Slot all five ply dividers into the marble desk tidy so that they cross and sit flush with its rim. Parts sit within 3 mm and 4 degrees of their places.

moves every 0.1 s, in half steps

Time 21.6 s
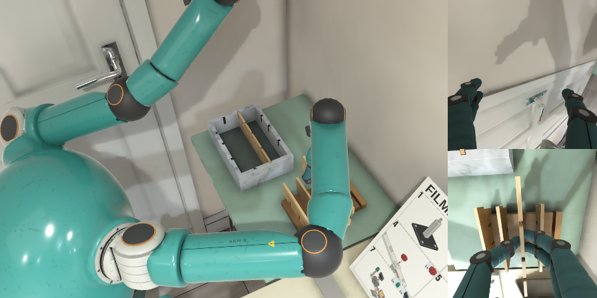C549 R533733419500600500593500538000t500491644i512508646m488508646e517687347 L459647489455556569522582447126t500575645i512426647m488426647e430660425

R486424513500524500500
R471434523500546500500
R458458532499564498500
R453484537499574498500e498484532
R453500535500578500500
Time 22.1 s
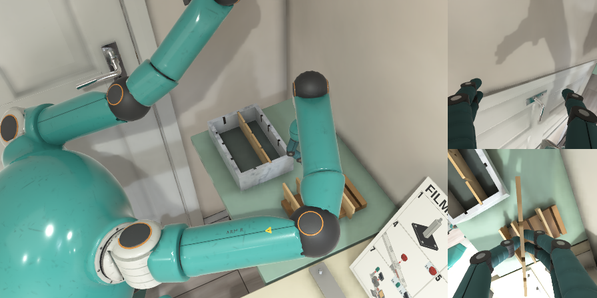C549 R523721426501600500599499488000t500491644i512508646m488508646e517682354 L458647489455556569522582447126t500575645i512426647m488426647e430660425

R456500534500580500500
R461500531498580499500
R463500530498578499500
R461500529500580500500
R461500529500580500500
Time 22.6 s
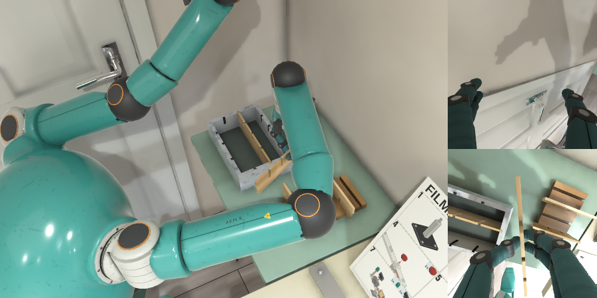C549 R513722435501600498565498424000t500491644i512508646m488508646e516681362 L459647489455556569522582447126t500575645i512426647m488426647e430660425

R464500528500578500500
R466500528498580499500e493492533
R466500528498580499500e492488531
R464500528500578500500e492490531
R464500528499580502500e492494531
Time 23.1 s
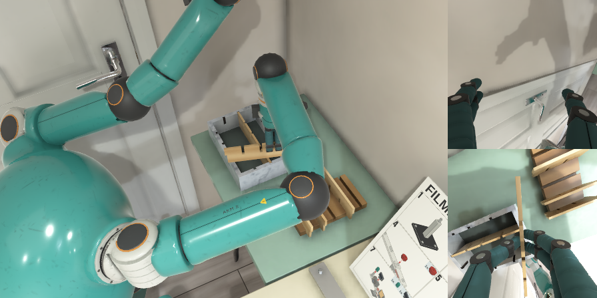C549 R503722442499600498498498400000t500491644i512508646m488508646e514679371 L459648489455556569522582447126t500575645i512426647m488426647e430660425

R463498530499580502500e490488530
R461500531498580501500e489492534
R459500530500578500500e489494534
R458502532500578500500e487490534
R455502536499578502500e484490535
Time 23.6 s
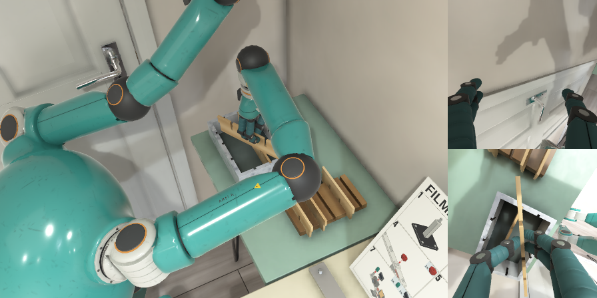C549 R492722451497600498432497427000t500491644i512508646m488508646e512676379 L459647489455556569522582447126t500575645i512426647m488426647e430660424

R453504535499572502500e484492535
R456508532500562500500e484496535
R469510525500544500500
R479518515499526502500
R492510508502512501500
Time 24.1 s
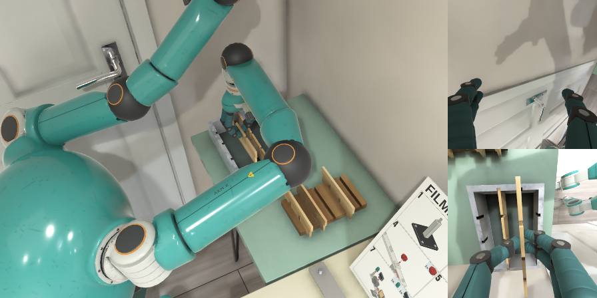C549 R484725458495600500408496461000t500491644i512508646m488508646e508676387 L459647489455556569522582447126t500575645i512426647m488426647e430660425

R498504501
hold
hold
R499502502494500498500
R498504506490502497500
R497506505492500498500
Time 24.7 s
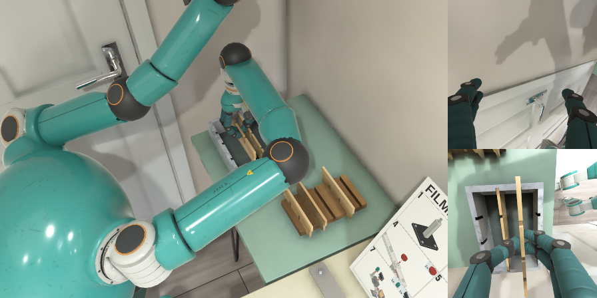C549 R484725459497600497407496463000t500491644i512508646m488508646e507676390 L459647489455556569522582447126t500575645i512426647m488426647e430660425

R498510501496500499500
R499514502
R499514504
R499512502501500498500
R498514499503500495500
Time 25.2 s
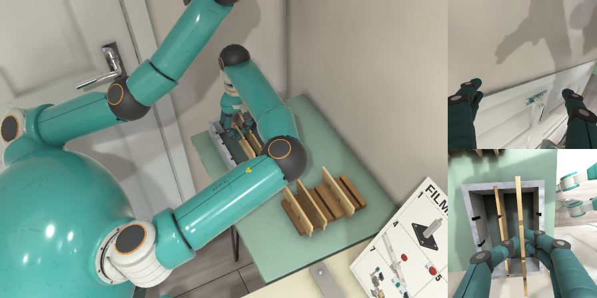C549 R483728459498600495407496463000t500491644i512508646m488508646e507677391 L459647489455556569522582447126t500575645i512426647m488426647e430660425

R499516498508500494500t500518491m500485492
R499520496510500494500
R499522496510500492500
R497522495508498492500
R497518497
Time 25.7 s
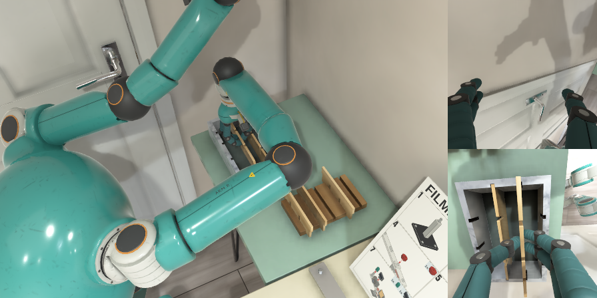C549 R483734458505600503408505462000t500491644i512508646m488508646e509679388 L459647489455556569522582447126t500575645i512426647m488426647e430660425

R499514498502500499500
R497510497
R497506497
R498502499497500503500
R501502502495500509500
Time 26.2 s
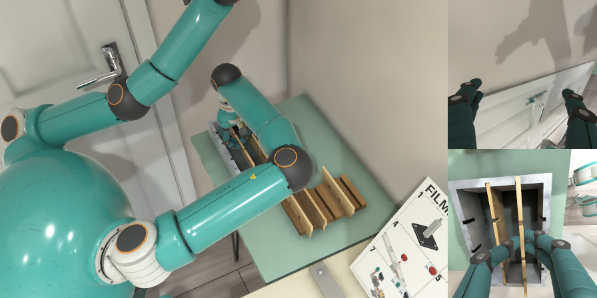C549 R482736458504600503408505462000t500491644i512508646m488508646e509680387 L458647489455556569522582447126t500575645i512426647m488426647e430660425

R503504503494500513500
R506506502494500515500
hold
R501500502
R499498502
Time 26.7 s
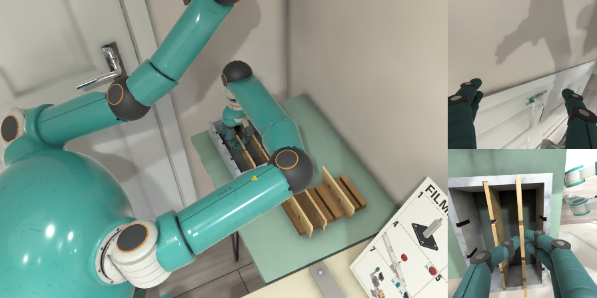C549 R483737458496600500407496462000t500491644i512508646m488508646e509682388 L459647489455556569522582447126t500575645i512426647m488426647e430660425

hold
hold
R500506500
R500514500498500499500
R499518502
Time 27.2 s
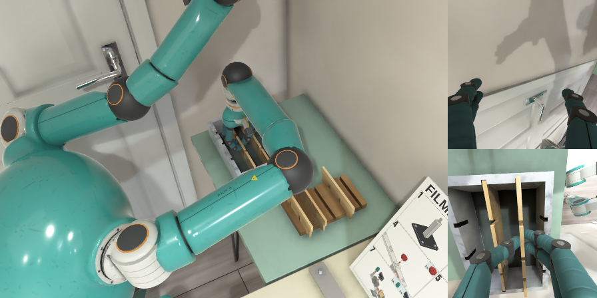C549 R483739458496600499407496462000t500491644i512508646m488508646e509683388 L459647489455556569522582447126t500575645i512426647m488426647e430660425

R499518502
R500514500
R500510500t500514494i500488495m500489495
R500506500t500505498i500496498m500496498
Rt500499500i500501500m500501500
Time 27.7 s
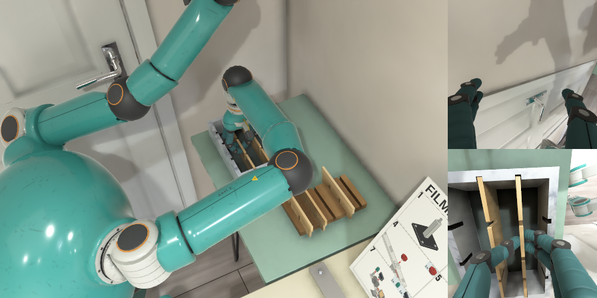C549 R483742459496600499407496462002t500490645i512509647m488509646e509684389 L459647489455556569522582447126t500575645i512426647m488426647e430660425

Rt500498500i500502500m500502500
Rt500497500i500503500m500503500
Rt500497500i500503500m500503500
hold
Ri500503500m500502500
Rt500499500i500503500m500502500
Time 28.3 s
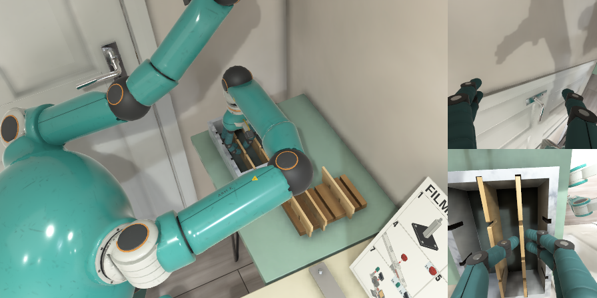C549 R483742459496600499407496462010t500486645i512513647m488513646e509684388 L458647489455556569522582447126t500575645i512426647m488426647e430660425

Rt500499500
hold
Rt500499501
hold
R500498500t500499500m500501500
R500486500
R502472499
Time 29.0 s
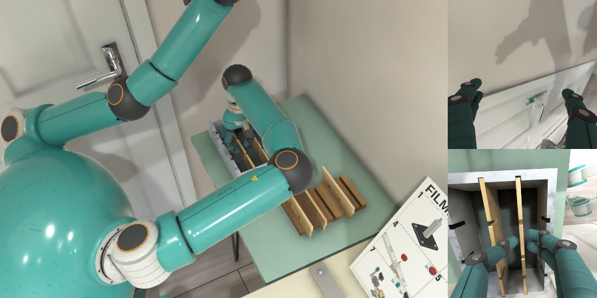C549 R483740459496600499407496462014t500484645i512515647m488515646e509684388 L459647489455556569522582447126t500575645i512426647m488426647e430660425

R509454488
R518444472
R535458445
R550482420
R557496410501500498500
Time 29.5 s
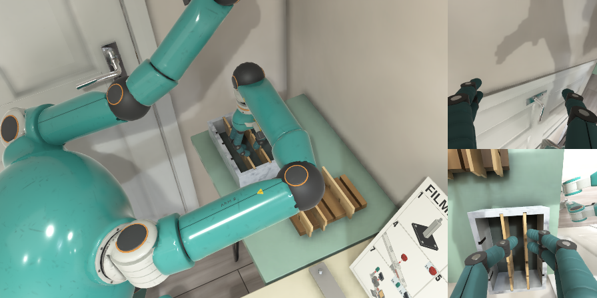C549 R492730445496600499407496462014t500484645i512515647m488515646e513679376 L459647489455556569522582447126t500575645i512426647m488426647e430660425

R557500410e520492400
R557500410499498498500e513488398
R557500410
R557502410499500498500
R559500410
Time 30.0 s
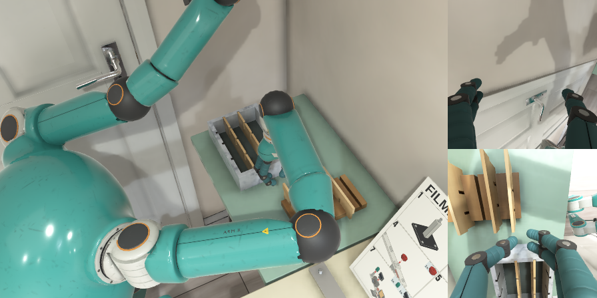C549 R507731420499600500408499462014t500484645i512515647m488515646e516678349 L459648489455556569522582447126t500575645i512426647m488426647e430660425

R559500410501500498500
R557502412
R550510420501500498500
R543518433
R528524458
